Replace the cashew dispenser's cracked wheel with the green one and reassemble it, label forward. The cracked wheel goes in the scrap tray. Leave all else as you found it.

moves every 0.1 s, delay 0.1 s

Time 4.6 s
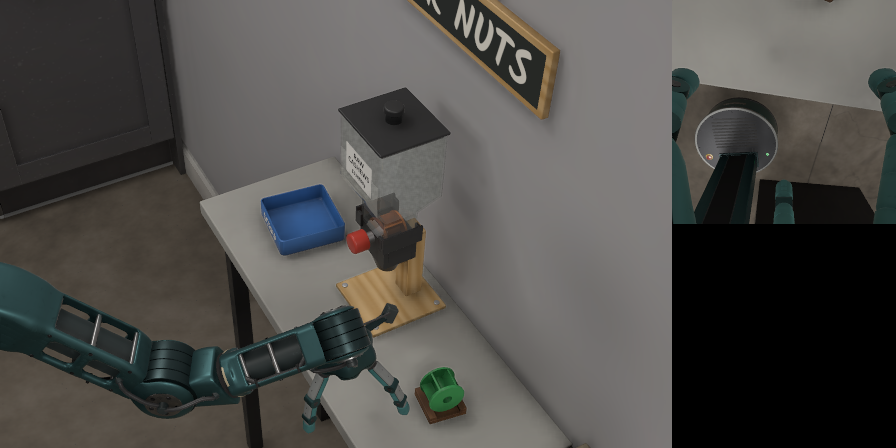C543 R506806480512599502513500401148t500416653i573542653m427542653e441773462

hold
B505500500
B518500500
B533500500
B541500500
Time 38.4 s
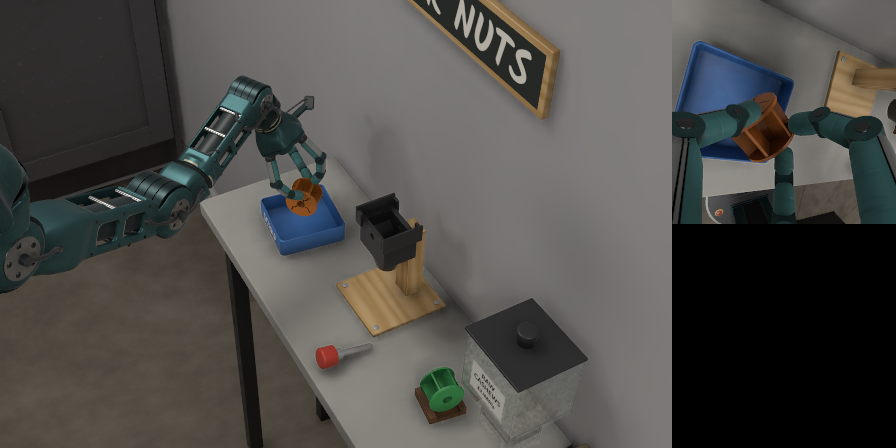C543 R488802601548587486519474405035t500469652i512507646m472516652e429758537

hold
hold
R500500499500499500500
R500500500
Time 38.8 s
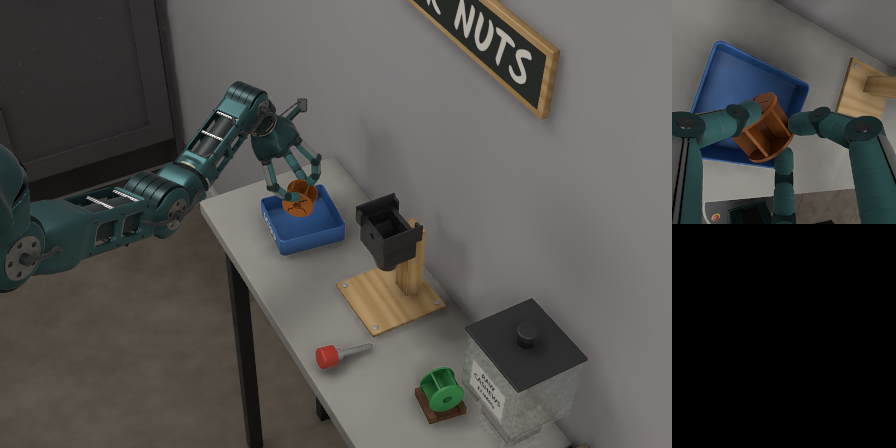C543 R486805603549587489523475406035t500469652i512507646m472516652e429758537

R500505500
R500513500
R500520500
R500521501499499500500
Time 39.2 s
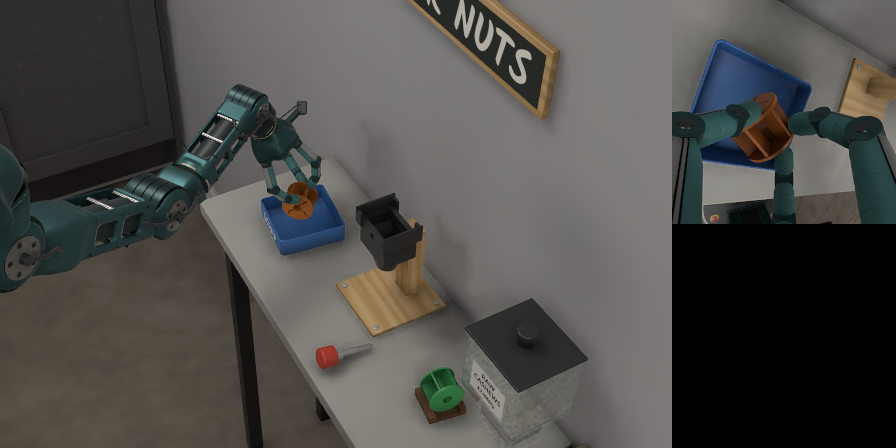C543 R486807603549587489523475406035t500469652i512507646m472516652e428759537

R500518501
R500513500
R500507500
hold
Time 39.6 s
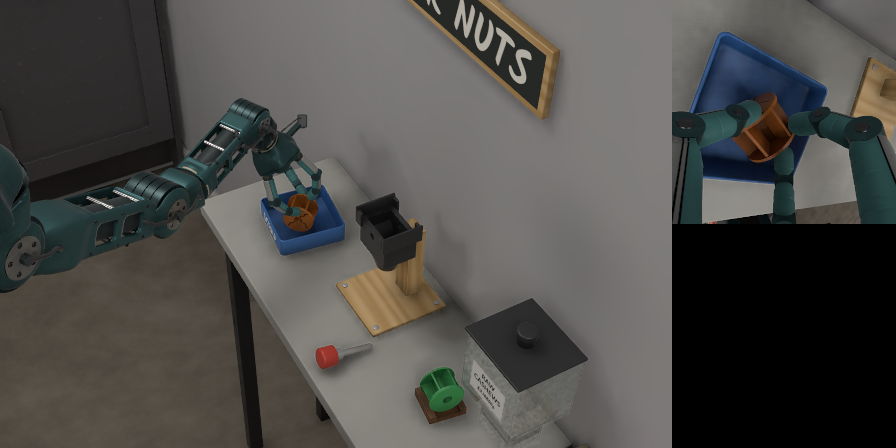C543 R486815604549586488524474407035t500469652i512507646m472516652e428759537

hold
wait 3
Rt500507498m509495497
Rt500501500m501500500
Rt500499500i501501500m499500500
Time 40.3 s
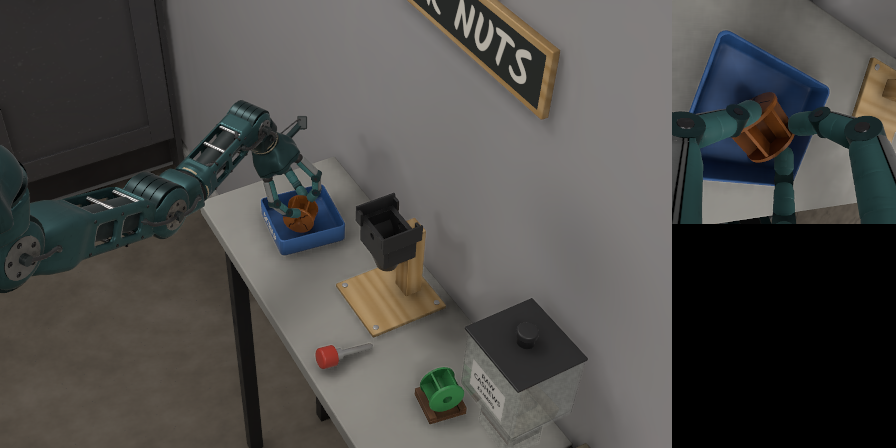C543 R486815604549586489524474407035t500469652i512507646m472516652e429759537

Rt500498500i502501500m499501500
Rt500498500i503502501m499501500
Rt500497500m498501500
Rt500491500i515508504m493504500
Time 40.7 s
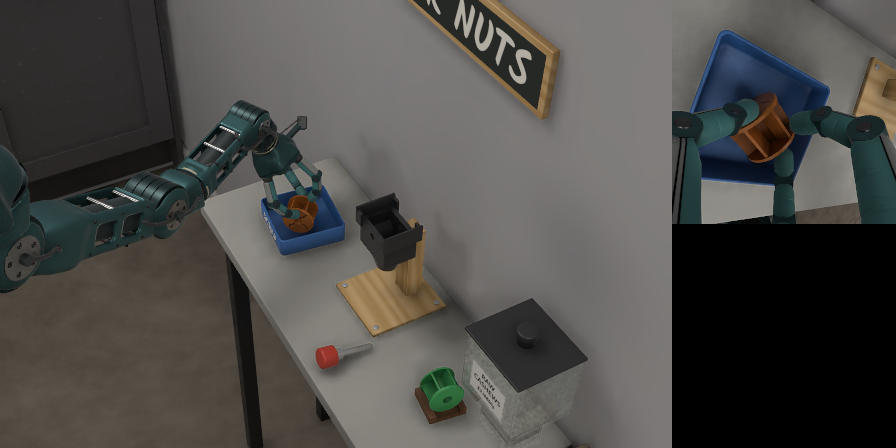C543 R486815604549587488524474407040t500466653i513508646m469518653e429759537

Rt500493500i517510505
R500500500t500496500i516509504m497502500
Ri510506502
R500494500m501499500
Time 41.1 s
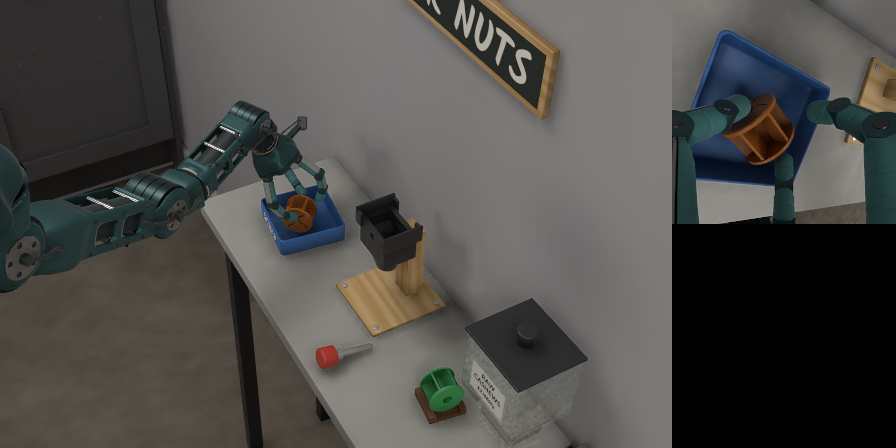C543 R486816604549587488524474407061t500459653i529517651m464521653e429759537

R500484499i503502501
R502479490500498500500
R503480475500497499500
R504486460500496498500
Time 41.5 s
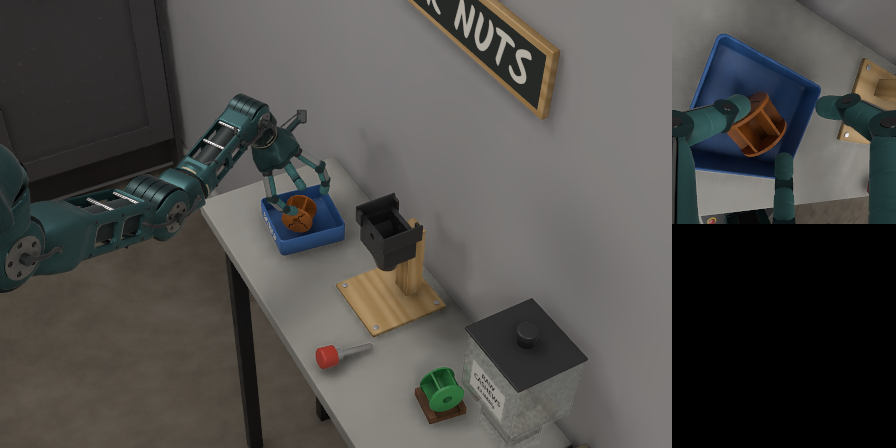C543 R487810602549586489525474407065t500459653i534520652m464521653e428761536

R505492450500495497500
R506497445500494497500
R506499444500493497500
R507499443500493497500
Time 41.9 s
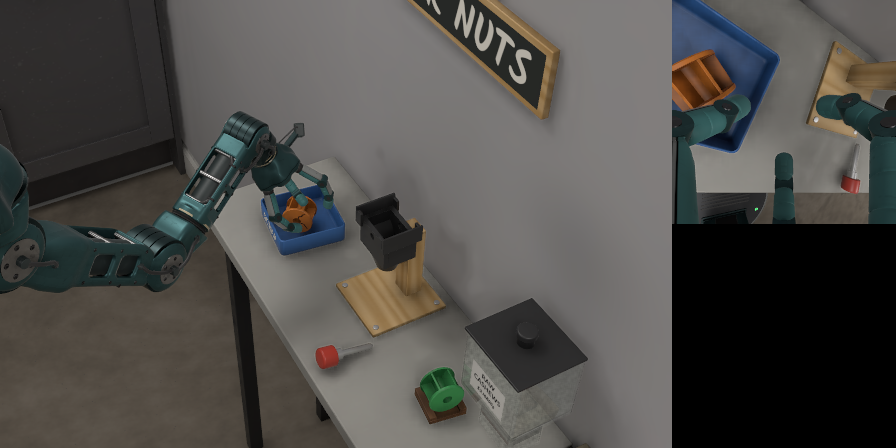C543 R488806583553585494531474409065t500459653i535520653m464521653e427777522

R507499443499494497500
R507499443499494497500
R508499444500494497500
R511500444500494497500
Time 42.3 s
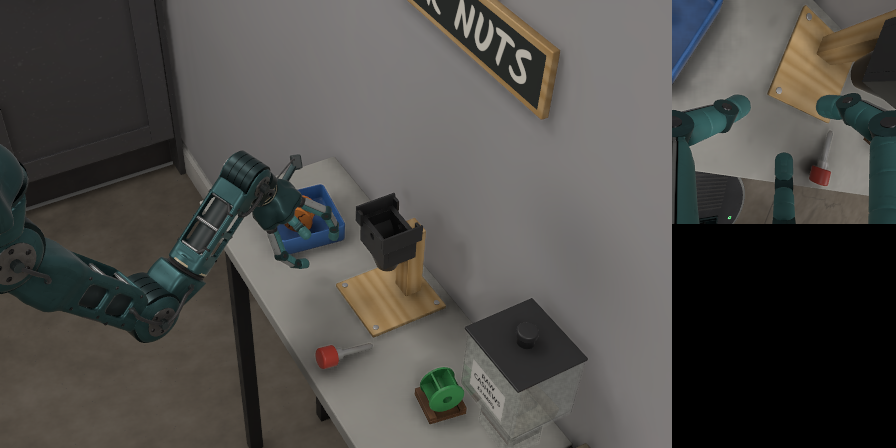C543 R491805560557582500539472412065t500459653i535520653m464521653e424788506

R517499446500493497500
R523499449500493497500
R530499453500494497500
R536499457499494497500
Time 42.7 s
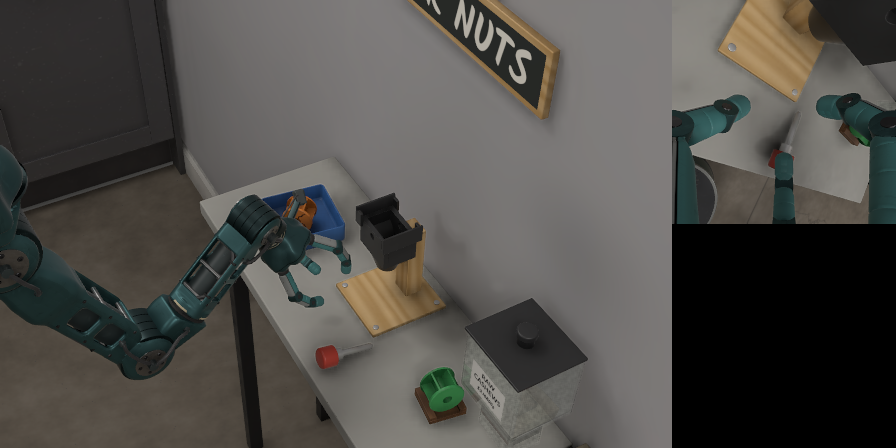C543 R497804538561579507547471416065t500459653i535520653m464520653e424793493

R541498461499494496500
R542499463500493496500
R543499464500493497500
R543498464500494497500
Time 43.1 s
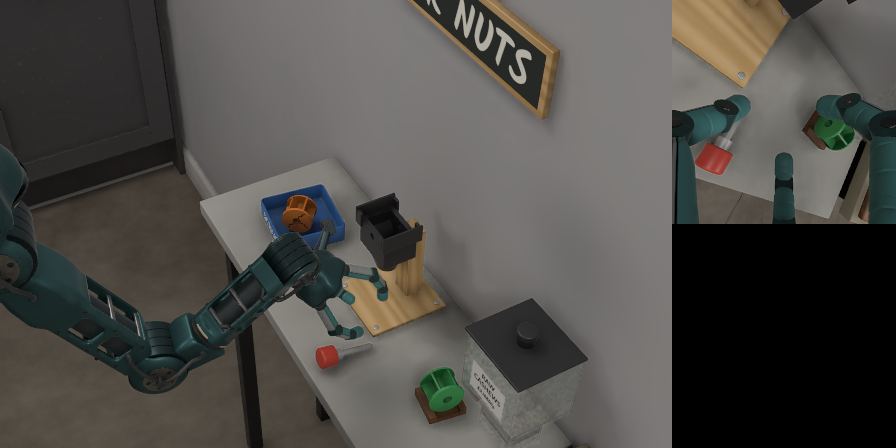C543 R513804521564576512553469421065t500459653i535520653m464520653e432790485

R543498464500494497500
R542498464501494497500
R541498466501494497500
R536498469500495497500
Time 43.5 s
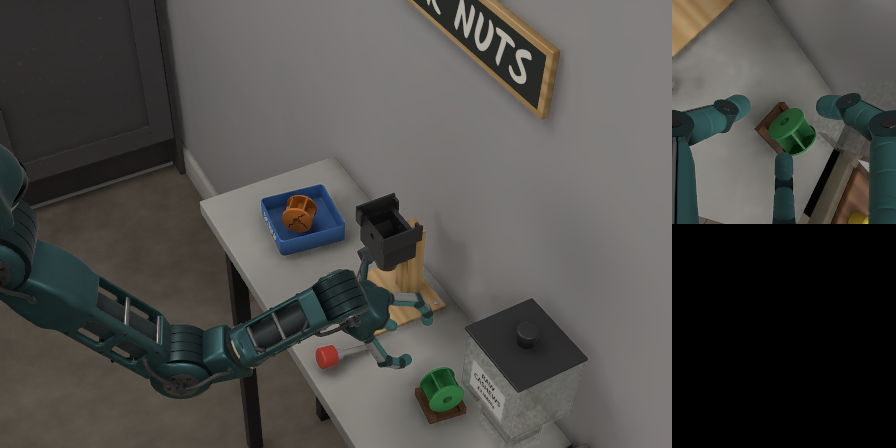C543 R531803506565573519559467426065t500459653i535520653m464520653e444783477

R528499476500496497500
R519499484500497498500
R509499493
R502499498
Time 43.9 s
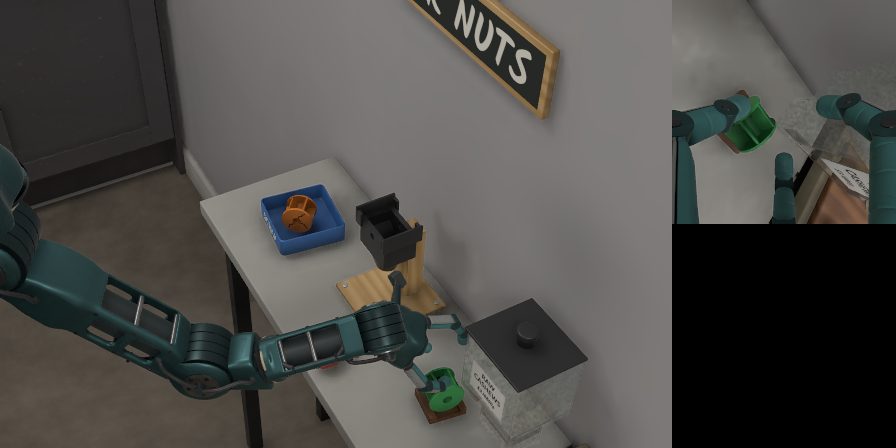C543 R544803495566571524562465430065t500459653i535520653m464520653e453774471

hold
hold
R499510501
R499518501499501500500
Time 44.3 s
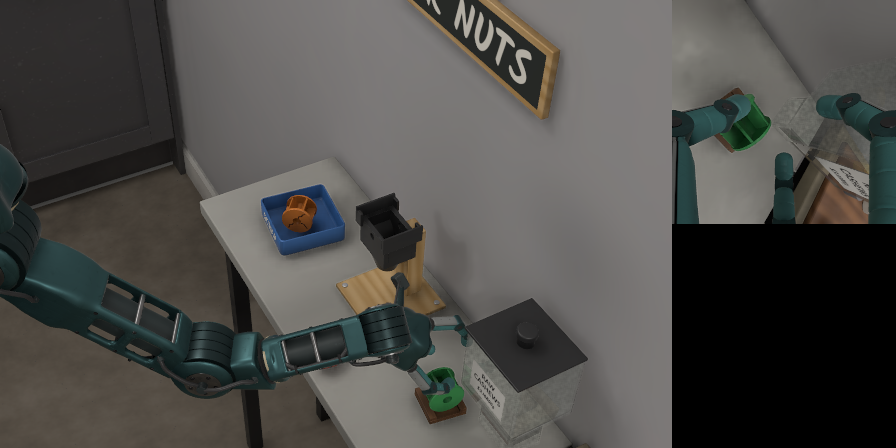C543 R544803495566571524563465430065t500459653i535520653m464520653e454774471

R499522501
R499519501
R499516501500501500500
R499511500
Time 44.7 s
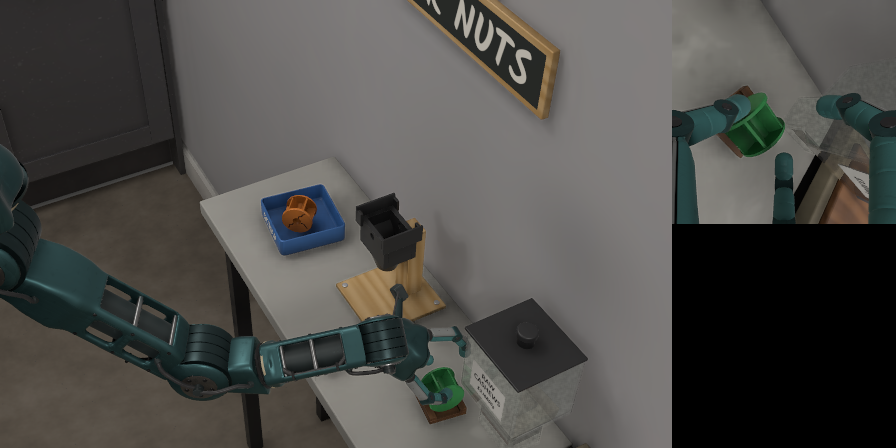C543 R544811495567571523562464430065t500459653i535520653m464520653e452776471

R499506500
hold
hold
R500500500t500503500i497498500m503499500
Rt500509500i492496500m507496500
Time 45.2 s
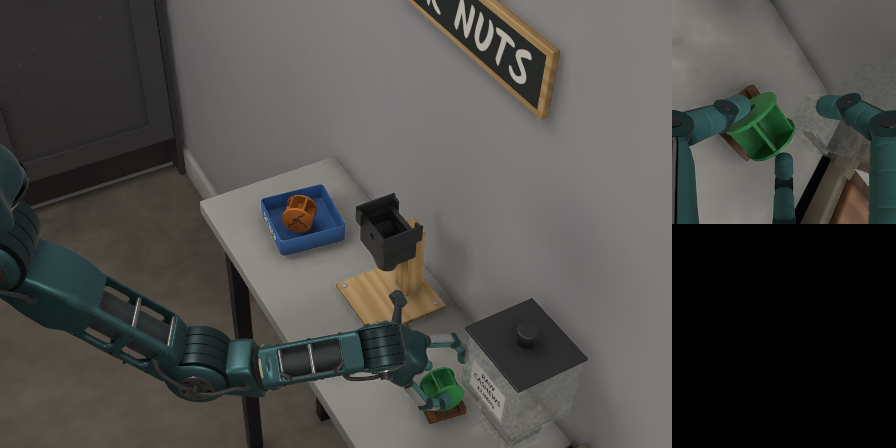C543 R544814495567571522561464429065t500459653i535520653m464520653e451777472

Rt500512500i489494500m511494500
Rt500511500i491495500m510494500
Rt500504498i495497498m505497498
Rt500508496i492495496m511494495
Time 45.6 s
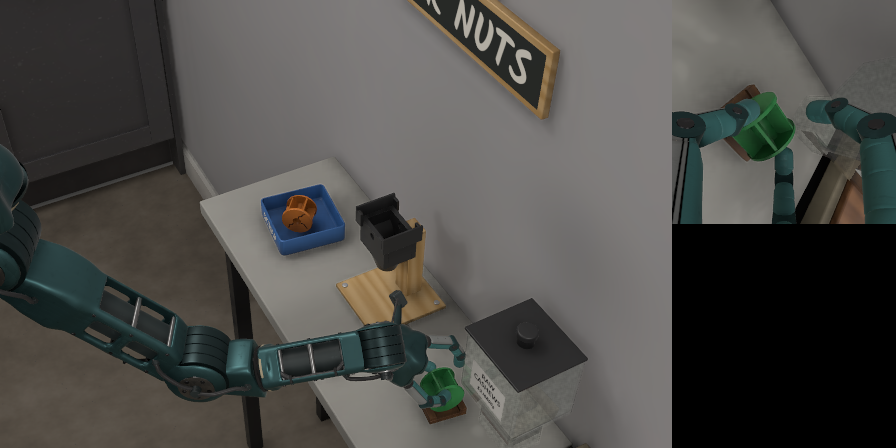C543 R544814495567571522561464429047t500468653i525515653m471517653e451777471

Rt500513494i487493493m517490492
hold
Rt500514496i493496497m517490493
hold
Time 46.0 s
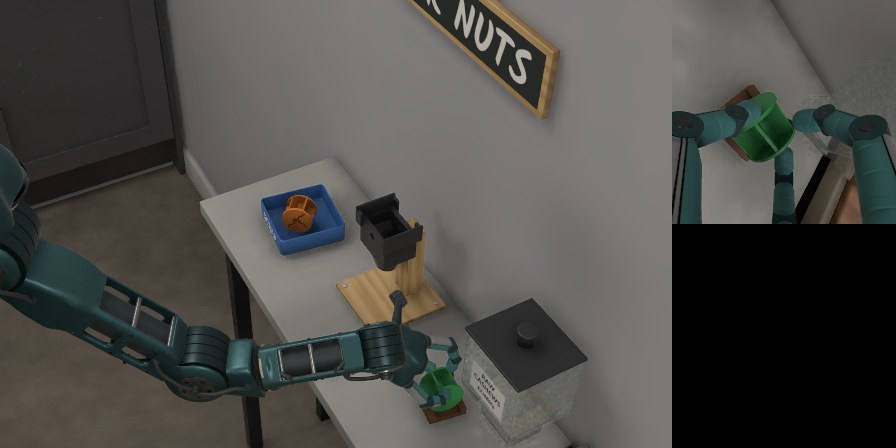C543 R544814495567571522561464429036t500469652i513508647m472516652e451777472

hold
R499490501
R498479503501502500500
R493471509501508501500
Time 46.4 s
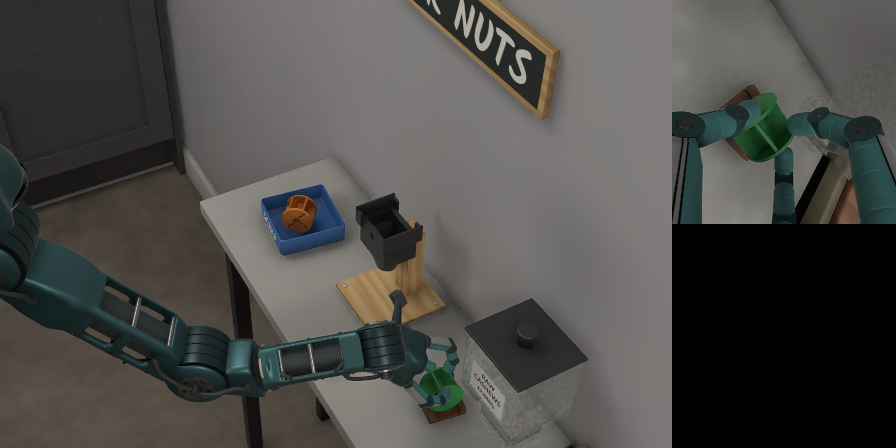C543 R544812495567571522561464429034t500469652i511506646m472516652e451777472

R487468515502513502500
R483467520503516502500
R483468522503517502500
R483470523503518503500
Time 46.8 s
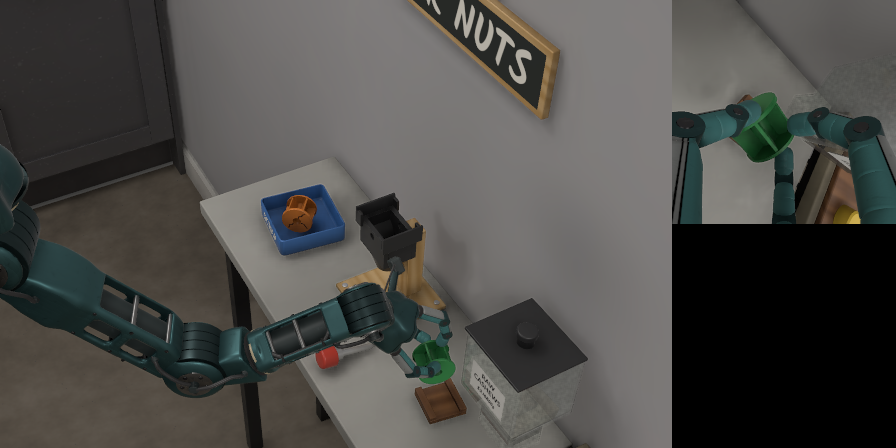C543 R539799500568572513550468420034t500469652i511506646m472516652e449779476

R483470523504518503500
R483470522504518503500
R483470522503518503500
R483470522503518503500
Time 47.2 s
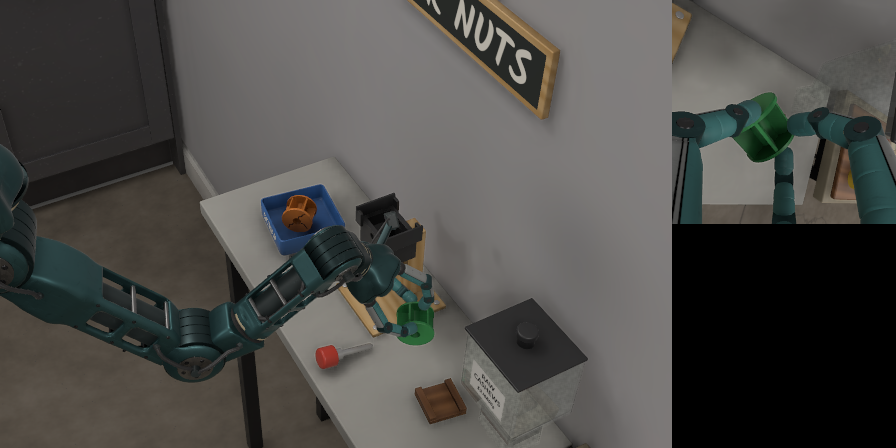C543 R532787509567574499529474408034t500469652i511506646m472516652e447780484

R483470522503518503500
R483470522503518503500
R483470522503518503500
R483470522503518503500
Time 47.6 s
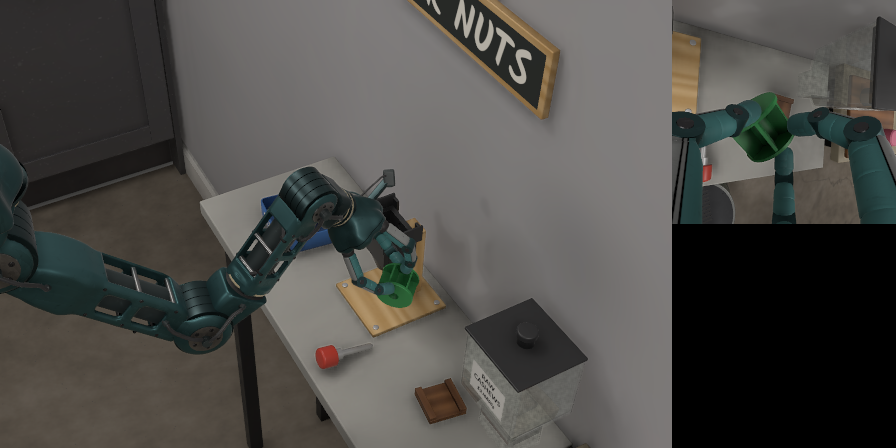C543 R525774518562577486505478403034t500469652i511506646m472516652e449775494

R484470523503518502500
R488474524503518502500
R492480526503518503500
R498486529503518503500
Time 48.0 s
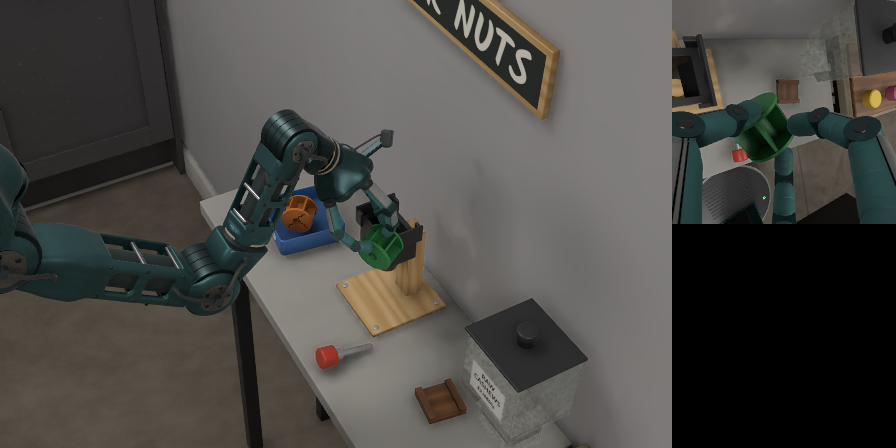C543 R518762527553580474480482404034t500469652i511506646m472516652e451767507

R503492532503518502500
R509498535503517502500
R512503536503517502500
R512508532503515502500
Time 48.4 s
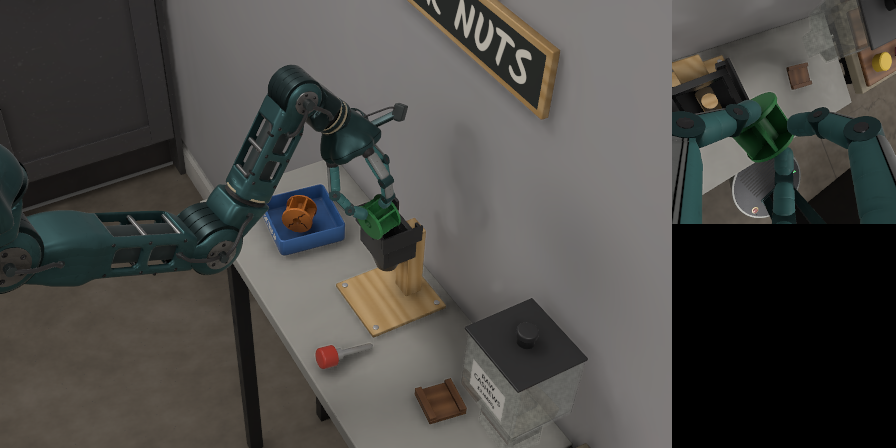C543 R519759540542584465456485412034t500469652i511506646m472516652e451756518

R510512526503512501500
R507516515
R503517506501502500500
R501512500
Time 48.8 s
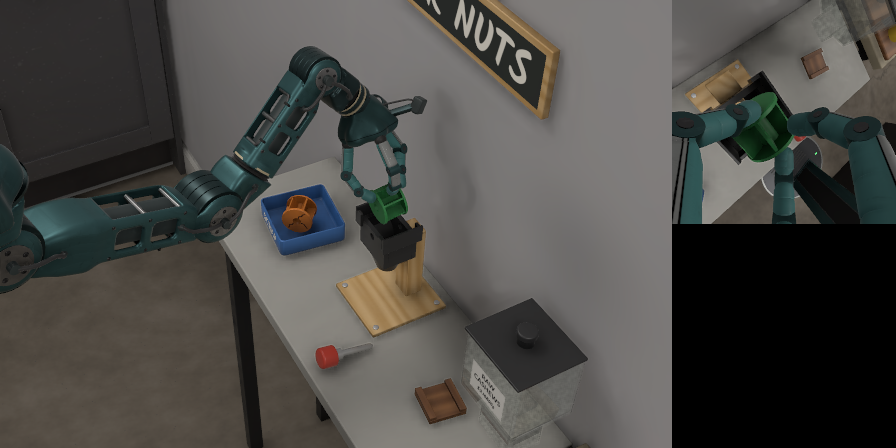C543 R523763551533586461441486420034t500469652i511506646m472516652e451748524

hold
R500500500
hold
hold
R500502500
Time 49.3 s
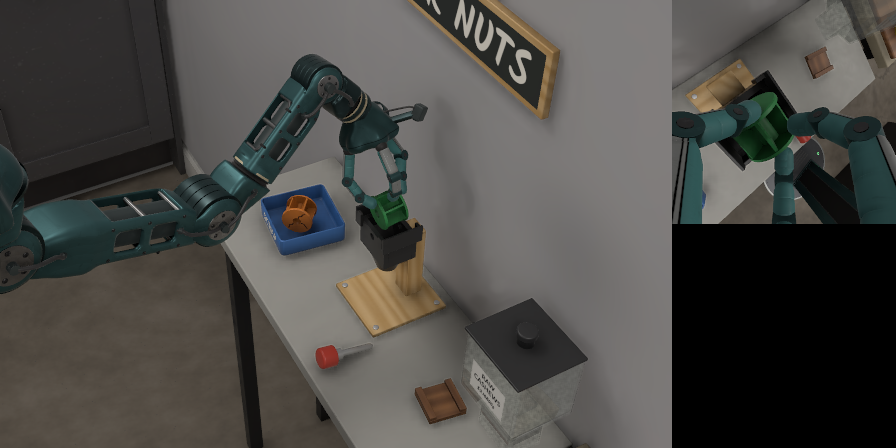C543 R523766551533586461441487421034t500469652i511506646m472516652e451749524

R500504501500499500500
R500506501
R500506500
R499505500
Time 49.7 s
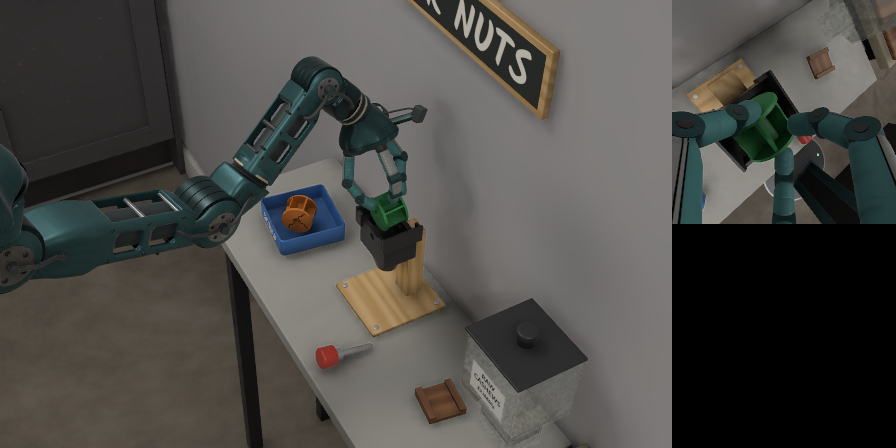C543 R523768552533586461442487420034t500469652i511506646m472516652e451750524

R499503500
R498501499
R498501499500500501500
R500501500498500504500
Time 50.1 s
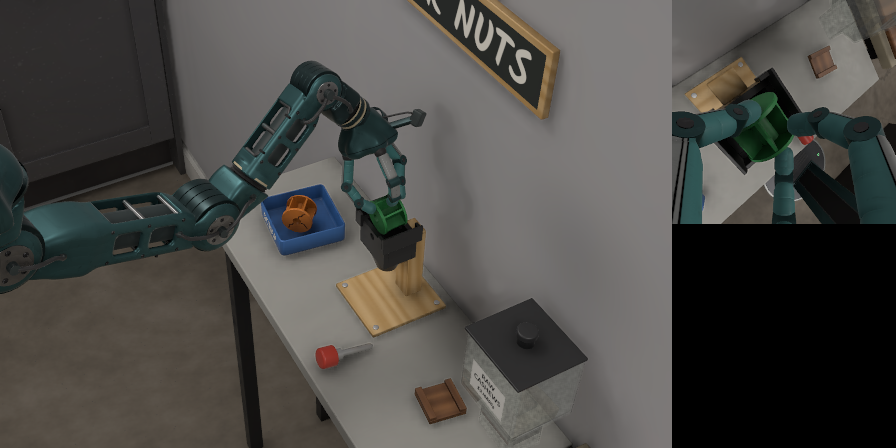C543 R523770551533586461442487420034t500469652i511506646m472516652e450752523

R503502501497500506500
R504503502496500507500
R504504502497500506500
R502504501498500505500
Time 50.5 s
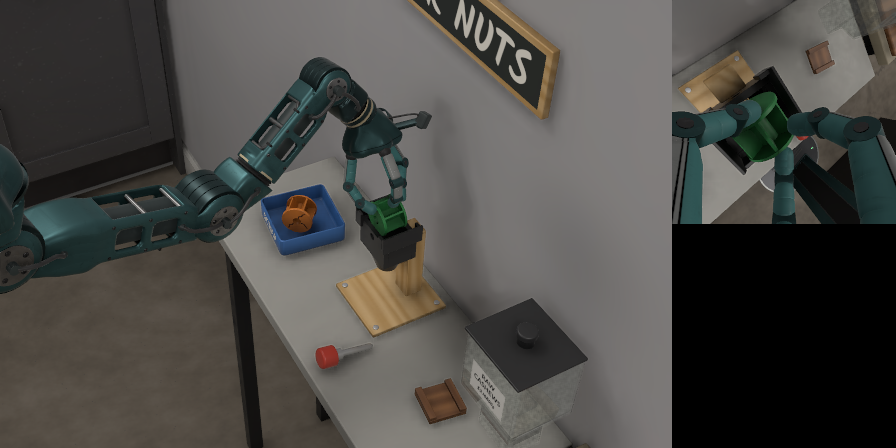C543 R524771552527587458443480421034t500469652i511506646m472516652e452746524

R501505501499500503500
R501505501499500502500
R501506500
R501505500
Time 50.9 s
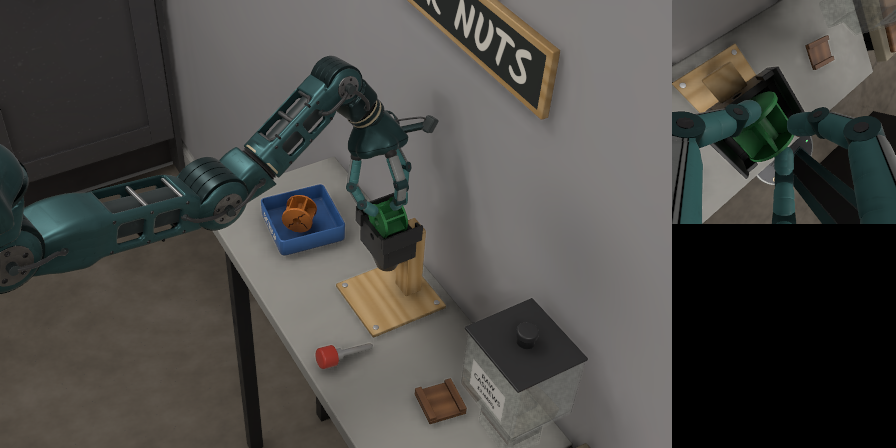C543 R525773552522587456444475421034t500469652i511506646m472516652e454741525

R500505500
R500505500
R500506500
R500506500
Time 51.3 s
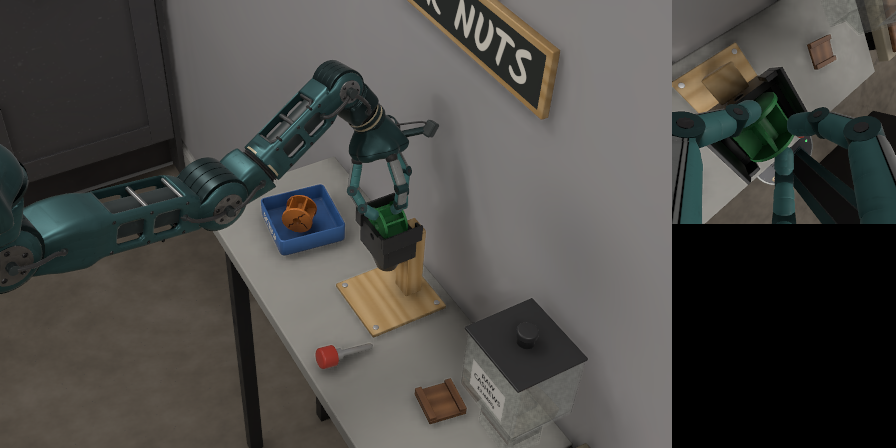C543 R525775552522587456444475421034t500469652i511506646m472516652e454742525

R500506500
R500506500
R500506500
R500505500
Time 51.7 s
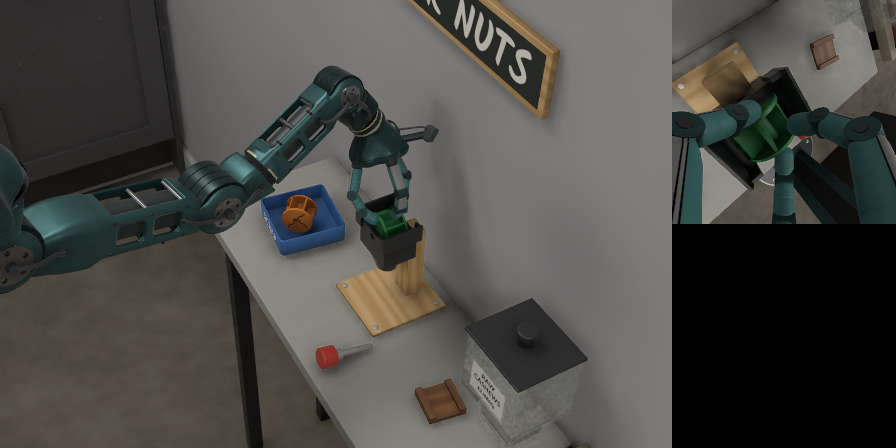C543 R525778552522587456444475421034t500469652i511506646m472516652e453743524

R500505500
R500504500
hold
hold
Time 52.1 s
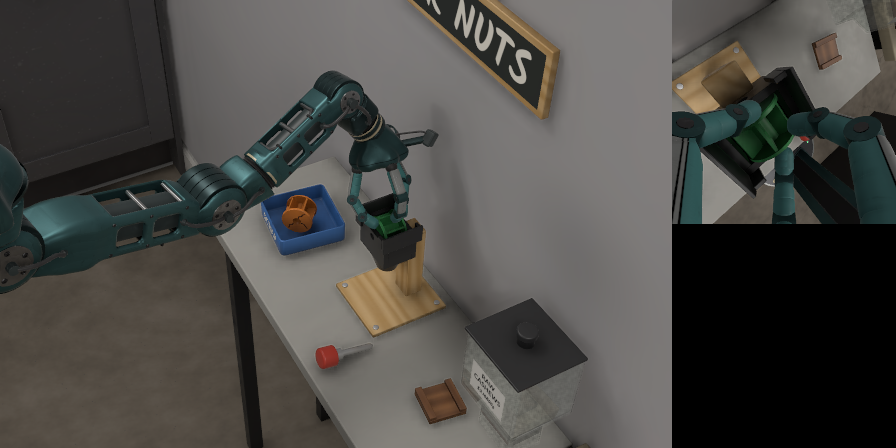C543 R525780552522587456444474421034t500469652i511506646m472516652e453744524

Rt500513496m515491495
Rt500506498m507496498
Rt500499500m500500501
Ri501501500m499500500
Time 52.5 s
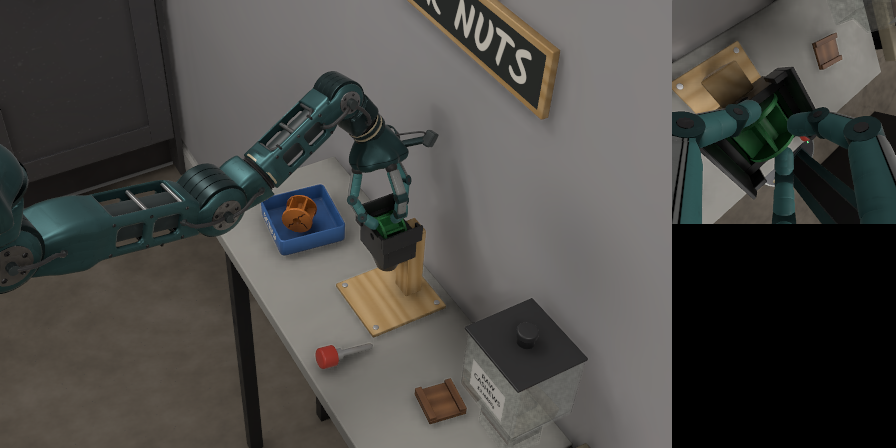C543 R525780552522587456444475421035t500468652i511506646m471517653e453744524

Rt500498500i502501500m499501499
Rt500498500i503502500m499501499
Rt500496500i504502501m497502500
Rt500493500i516509504m494504500
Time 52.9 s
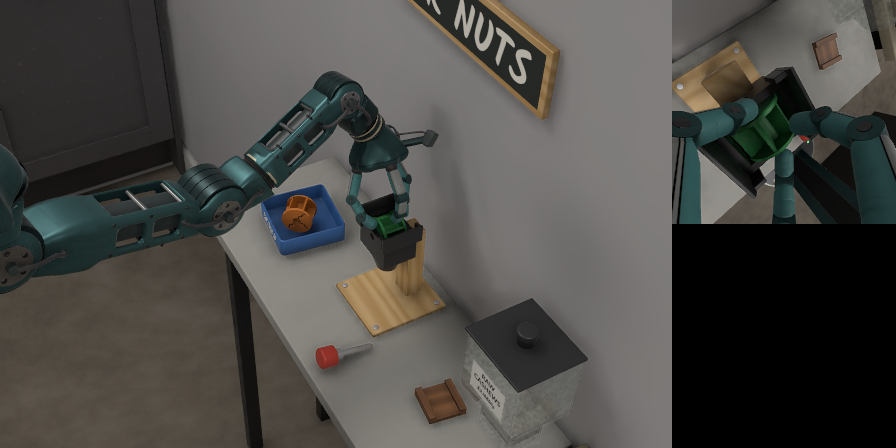C543 R525780552522587456444475421040t500465653i513507646m469518652e453744524

Rt500495500i517510505m495503500
Rt500498500i515509505m498501500
Ri509505503m501499500
R499493500500499500500
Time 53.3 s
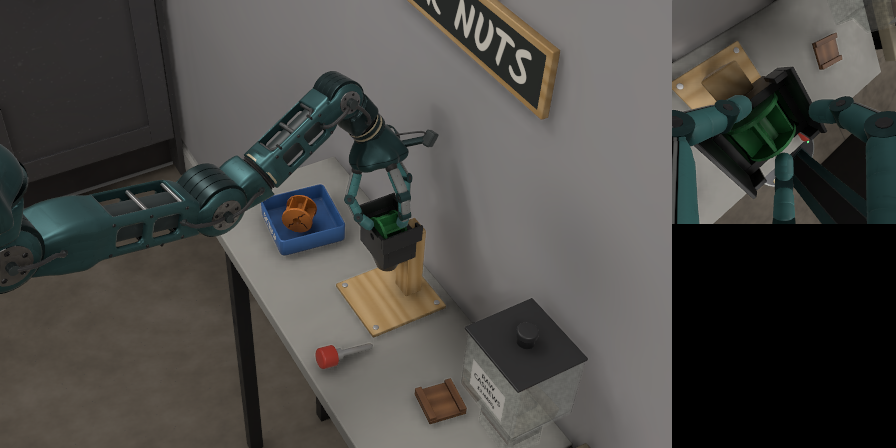C543 R525780552522587456444475421060t500460653i530517651m465520652e453744524

R498484499i503502501
R491483493500496498500
R482489486499491497500
R474497480498487496500
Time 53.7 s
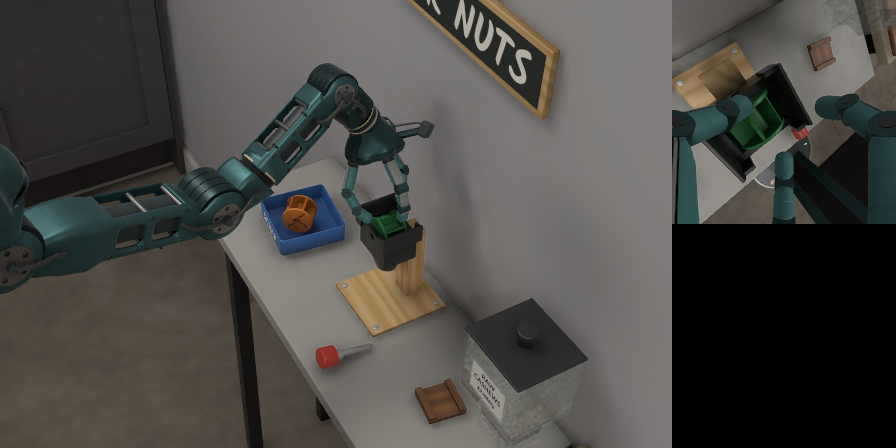C543 R523775551526587457447476419062t500460653i534519653m466520652e453746524

R469502476498485496500
R467507474498484495500
R470510475498483495500
R475512477498483495500
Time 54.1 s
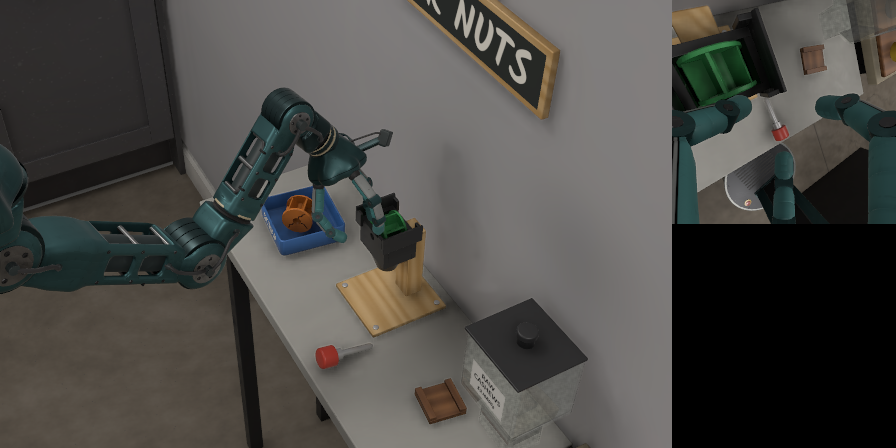C543 R511775541541583463464477409062t500460653i534520653m466520652e444766517

R480514479497483495500
R484516481497483495500
R486518483498483495500
R488519484498484495500
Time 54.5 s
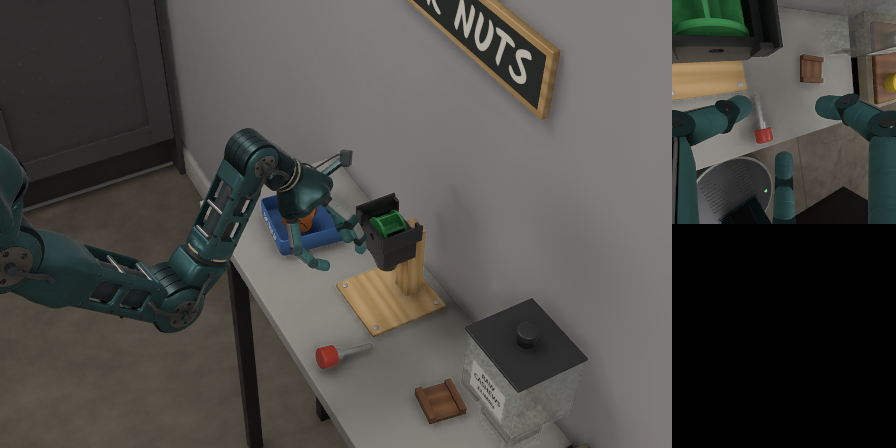C543 R503781533556578473486476404062t500460653i534520653m466520652e435781508

R490520485498484495500
R491520486498483495500
R493521487499483495500
R493521487499483495500
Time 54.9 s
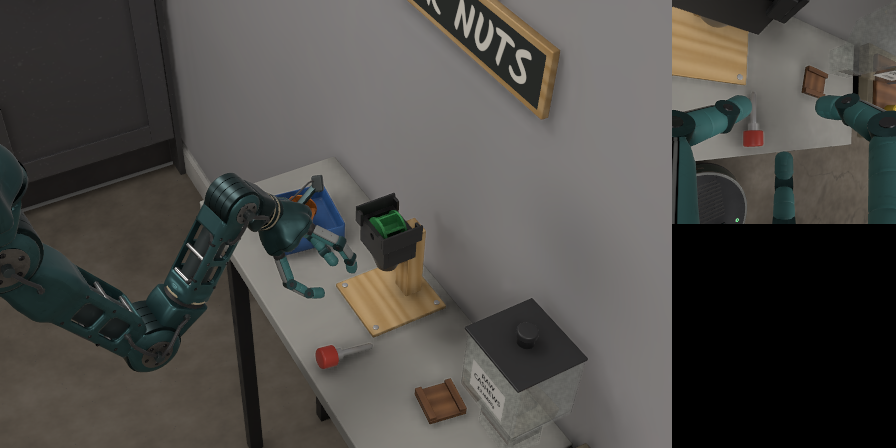C543 R499789528567573486508474404062t500460653i534520653m466520652e426791497

R494521487498483495500
R493521487498483495500
R493521487498483495500
R493521486499483494500
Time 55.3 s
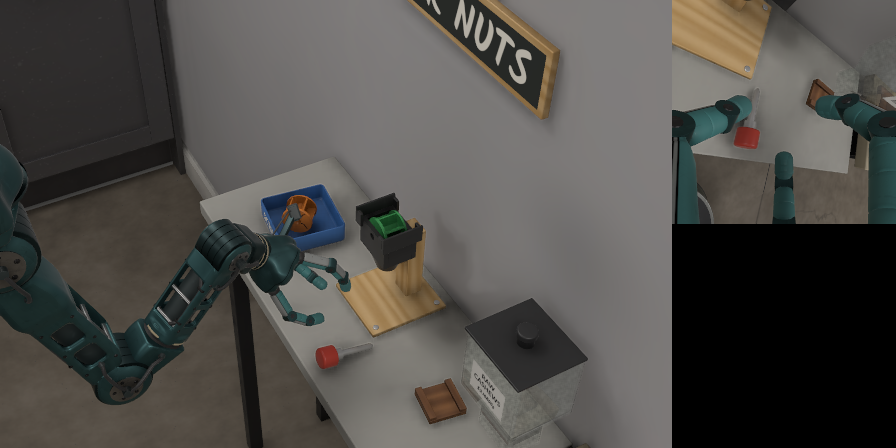C543 R496798523574568502530471409062t500460653i534520653m466520652e416797486

R494521486499483494500
R494521487498483495500
R494522487498483495500
R494521487498483495500
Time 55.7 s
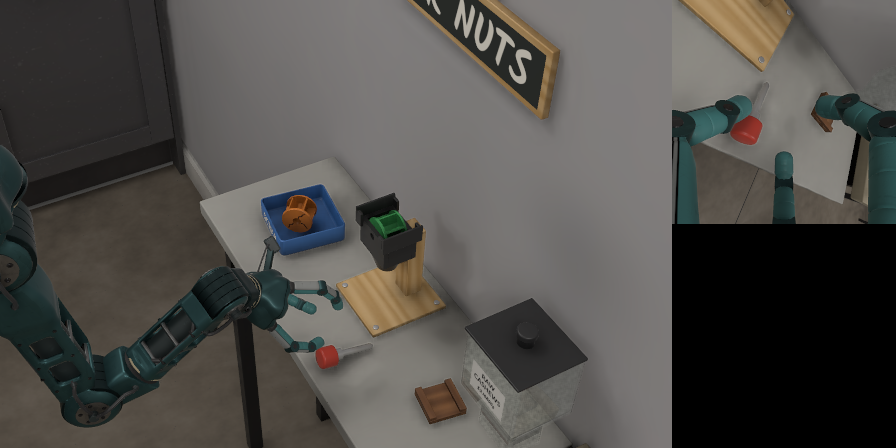C543 R493806518576562520548466420062t500460653i534520653m466520652e406801478

R494520487498484495500
R495517489499486495500
R496514491499489496500
R498509494499492497500
